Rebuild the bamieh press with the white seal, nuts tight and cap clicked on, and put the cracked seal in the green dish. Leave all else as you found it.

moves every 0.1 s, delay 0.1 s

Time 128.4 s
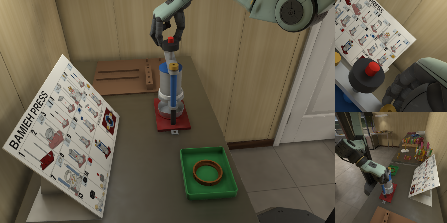C537 R501595472500600500404499473020t519537648i531575650m508575649r487552568e584552422

R500501500501516500500
R500501500501512500500
R500501501500508500500
hold
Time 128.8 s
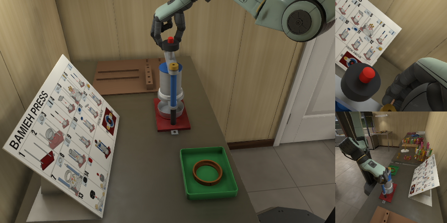C537 R501595472499600500400499494020t519537648i531575650m508575649r487552568e587556416

hold
R499501501500500499500t502513497i498492498m500494498
R498501500t501505499i499497499m500498499
R496501495t499500500i500501500m500501500
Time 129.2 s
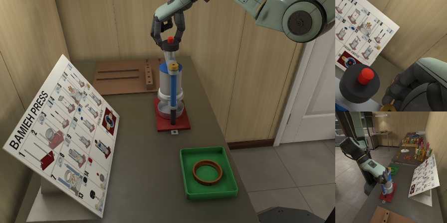C537 R501595472500600500400500496020t519536648i531575650m508575649r487552568e587556416

R492501490t499500500
R482500485499498500500t500501499i500502500m500502500
R474500485499496500500t502503499i500502500
R470500495500495501500t502506498i500503500m500503500
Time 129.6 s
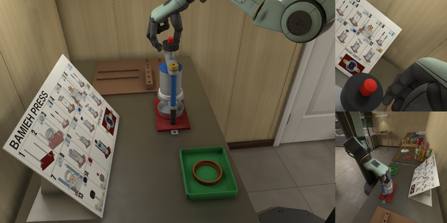C537 R495595467501600499400501494032t520525650i531577650m508576649r487552568e584555415

R473499509500495501500t499505498i500507500m500507500r500499503
R486499521500495500500t497499499i500508500m500509500r500498506
R501499525499495500500t497495500r500499506
R514499518499495501500t498494501m500504501r500499506
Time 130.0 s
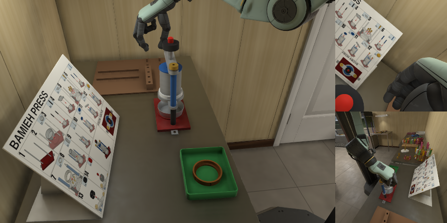C537 R488595474501600499401501486033t521532647i531585650m508585649r487550573e577548422

R523499507500495501500t498492501r500499506
R523500493500495500500t500493501r500498505
R517500483500495500500
R505500476499495500500t504496501r500499502
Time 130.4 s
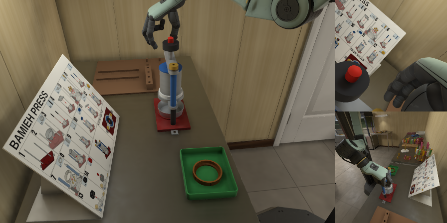C537 R497595474500600499402500480042t516525648i531586650m508586650r487549578e581550423

R493501475499495500500t505500501
R482500483499496499500
R476500494499496499500t503506500
R477499508t500509499
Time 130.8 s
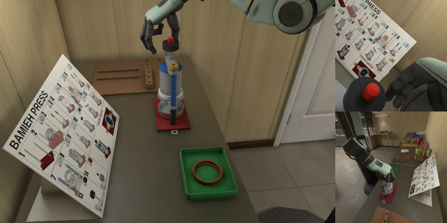C537 R494595466501600498404501474050t523517650i531586650m508586650r487548580e581552419

R484499520t496511499
R498499526500499501500t491508499
R512500524t489501500
R521500513t491495500
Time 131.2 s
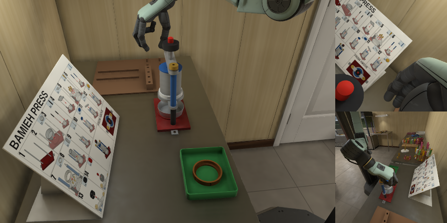C537 R489595473501600497404500472032t523536648i531586650m508586650r487548580e575545425

R525500499t495491501
R519500485499500500500t499490501
R508500476t503491501
R493500476t506495501
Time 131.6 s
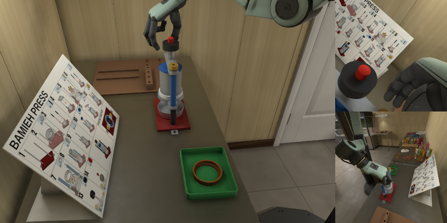C537 R498595470501600496404500472045t512522648i531586650m508586650r487548580e582551422

R482501482t507501501
R476500495t506506500
R475499508499500500500t502510500
R483499520t497512499
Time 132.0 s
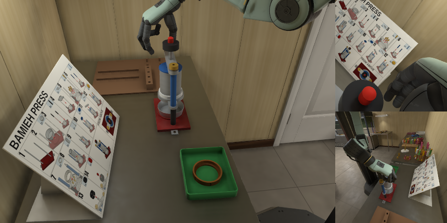C537 R490596466502600495404500472047t528520649i531586650m508586650r487548580e577548422

R495499527t491510499
R510500524500499500500t489503499
R521500515t492497500
R524500499t495493501
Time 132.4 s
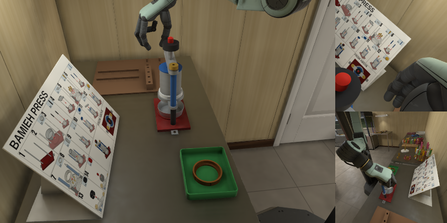C537 R491595474502600495404501472032t519535647i531586650m508586650r487548580e575544427

R520500485499500500500t499491501
R508500477499500500500t502493501
R495500476t506496501
R483500482t508501501
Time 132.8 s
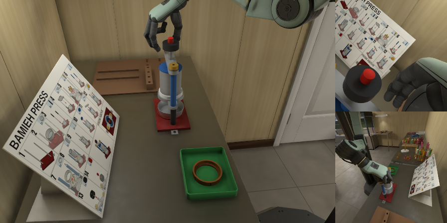C537 R498595469502600494404500472046t513521649i531586650m508586650r487548580e581550423

R475500492t507507500
R476500507499500500500t503511499
R482499519t498512499
R495499526t492508499
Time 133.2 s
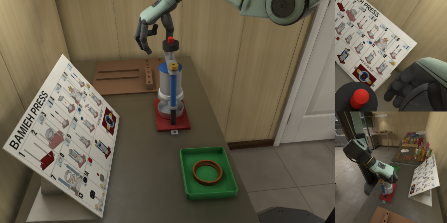C537 R490596467503600493404501472042t528526649i531586650m508586650r487548580e577547423

R508500525t490502499
R520500514t491497500
R525499501499500500500t495493501
R520500487t498491502
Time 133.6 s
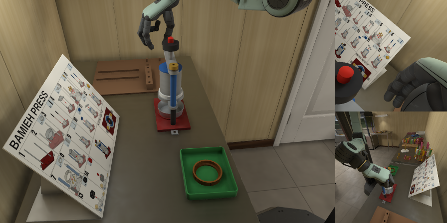C537 R494596475502600493404500472032t516535647i531586650m508586650r487548580e576544428

R511500477t502491502
R496501474t506495501
R483501479t508500500
R474500491499499500500t507505500
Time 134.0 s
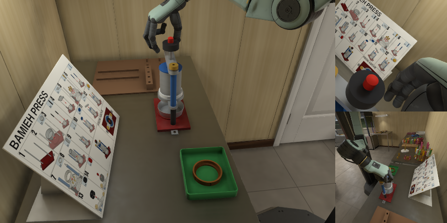C537 R496596466503600492404500472049t518518649i531586650m508586650r487548580e580550421

R472500505t503508499
R480499520499500500500t499509499
R493499528t495506499
R509499526t493502500
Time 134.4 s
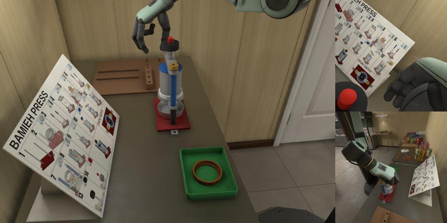C537 R488596470503600491404501472038t525529648i531586650m508586650r487548580e574544426

R522499516t494498500
R526499500t497496501
R522499486500500500500t499496500
R510500477t502497501
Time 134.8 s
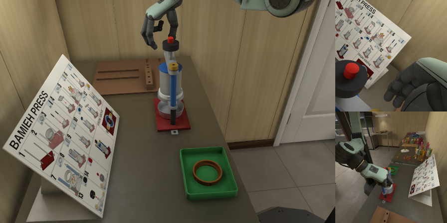C537 R497596474503600491404500472039t516528648i531586650m508586650r487548580e577544428

R496501474499500500500t504499500
R483500481t504502500
R474500490499500499500t504505500
R473499505t501507499
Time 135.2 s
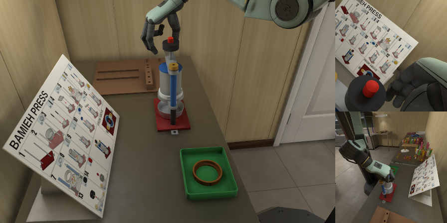C537 R493596465503599489404500472046t522521649i531586650m508586650r487548580e578548423

R477499519t498508499
R492499527500500501500t494506499
R508499526t495502500
R520499515t497499500
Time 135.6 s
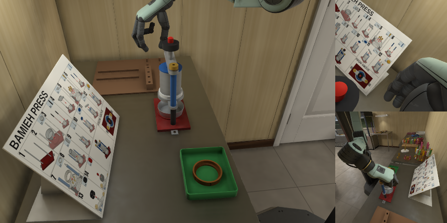C537 R488596473504599489404500472036t521531648i531586650m508586650r487548580e573541429

R526499504500500500500t499497501
R522500496t501496501
R516501493t502496501
R510502494
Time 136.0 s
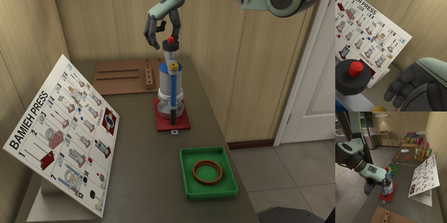C537 R498596474503599489404500472040t519527649i531586650m508586650r487548580e578545429

R507502496t500499500
hold
hold
R500499499
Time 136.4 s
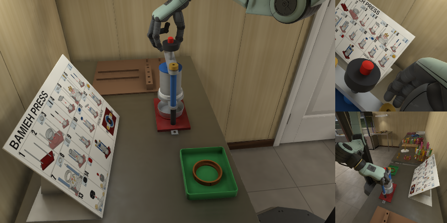C537 R501596473503599489404500472041t519526649i531586650m508586650r487548580e581548426

hold
Rt500503500i500499500m500498500
Rt500506500i500496500m500494500
R500499500t500510500i500492500m500491500
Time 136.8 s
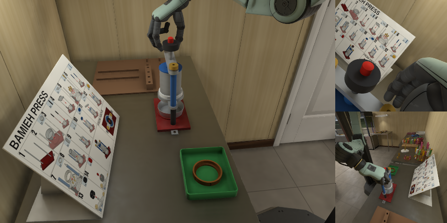C537 R501596473504599489404500472037t519528649i531584650m508584650r487548580e581548426

Rt500511500i500490500m500489500
R500500500t500505500i500490500m500494500
R500501500t500499499i500496500m500495499
Rt501508498i499498499m500496498r500500499
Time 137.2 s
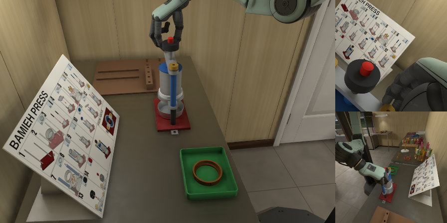C537 R501596473504599489404500472023t519534650i531576650m508577651r487548580e581548426

Rt502522493i498493497m500490496r500500497
Rt504534488i498487495m499485493r500500496
R500500500499503500500t504536486i498485495m499484493
R500500500499508500500r500500496
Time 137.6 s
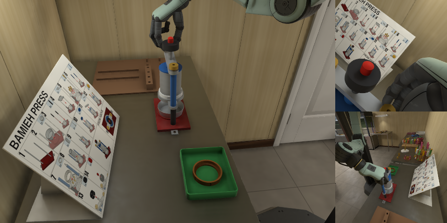C537 R501596473504599489404500473020t520536648i531576649m508575650r487548577e581548426

R500500500500513500500i497485495
R500500500501517500500m499483493r500500497
R500500500501518500500r500501497
R499500500500518500500
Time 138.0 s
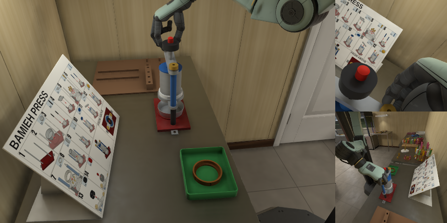C537 R501596472501599488400500497018t517538648i531575649m507575650r487549573e585553420

R499500501500518500500i497484494r500501497
R499500501500518500500
R499500501500518500500t508533487r500501497
R500500501501518500500
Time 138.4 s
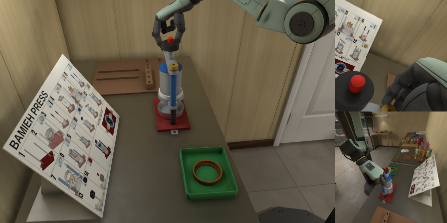C537 R501596472497599488403500524018t515538648i531574649m507575650r487550569e589557414

R500500501501515500500
R499500501500510500500t510533487i497485495r499502499
R499499502500505500500
hold
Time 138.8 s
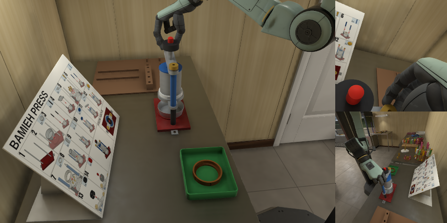C537 R501596472495599489408500539018t515538648i531574649m507575650r486551568e591559410

hold
R499499502500501500500t508526491i498489496m500488495
Rt503509498i499496499m500496499
Rt500499500i500501500m500501500
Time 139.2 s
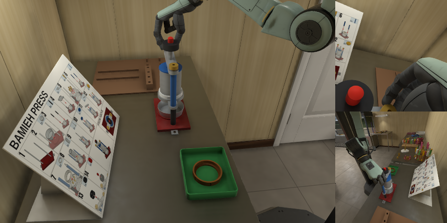C537 R501596472495599489408500540018t515537648i531575649m507575650r486552567e591559410

R499500501
Ri500501500m500501500
R500500501t501500500i500501500m500501500
R500496500t501498500i500503500m500503500
R500490500t502494500i499508500m500507500r500498503
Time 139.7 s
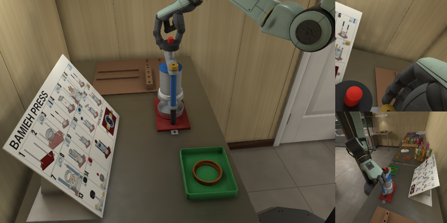C537 R501596472495599489408500540024t516534648i532578650m507577650r486552567e591559410

R500483501t503489500i499512500m501510500r500499506
R503479502500499500500t503489500i499512500m501511500r500499506
R513479506502494500500t502489500i500511500m501511500r501499507
R522482511503489499500t501490500i500510500m501511500r501499505
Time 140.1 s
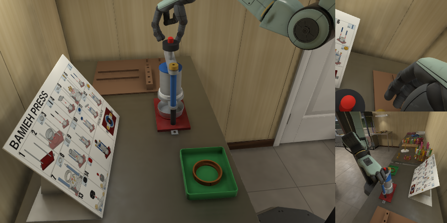C537 R503587474495599490407499536049t519523648i531591650m507589650r486550574e590558412

R525486513503487499500t501489500i500511500m501511500r501498505
R525489513503485499500t501490500i500510500m500510500
R524490512504484499500i500505500m500507500r500499502
R524490512504485499500
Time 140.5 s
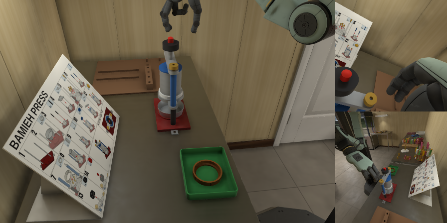C537 R513582479498600495402499518071t520512648i531602650m508601650r487549579e592557416

R525491512504487498500
R525492513503488498500
R520493511501493499500
R514495507500498500500
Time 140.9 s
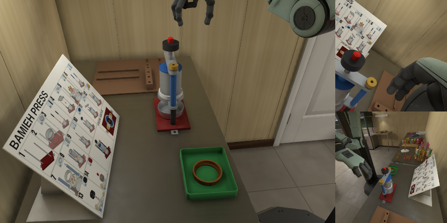C537 R524578485500600500400500498074t520510648i531603650m508603650r487548579e594556422

R507498503
hold
hold
hold
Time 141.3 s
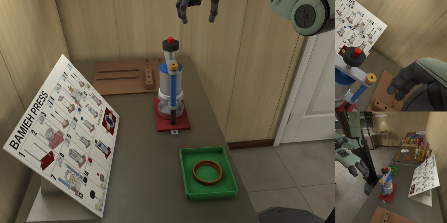C537 R527577486500600500400500498074t520510648i531603650m508603650r487548579e596555423

hold
hold
hold
hold
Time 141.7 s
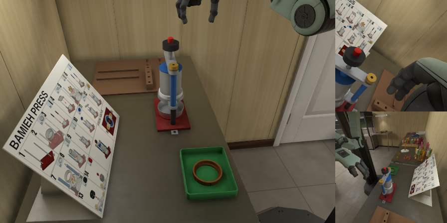C537 R527577486500600500400500498074t520510648i531603650m508603650r487548579e596555423

hold
hold
hold
hold
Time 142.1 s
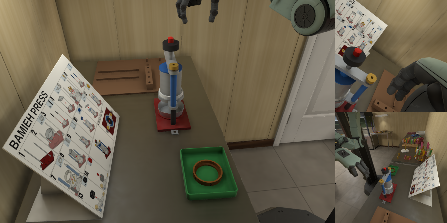C537 R527577486500600500400500498074t520510648i531603650m508603650r487548579e595555423

hold
hold
hold
hold
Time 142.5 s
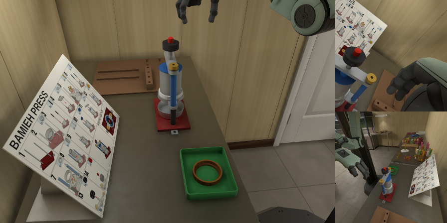C537 R527577486500600500400500498074t520510648i531603650m508603650r487548579e595555423

done
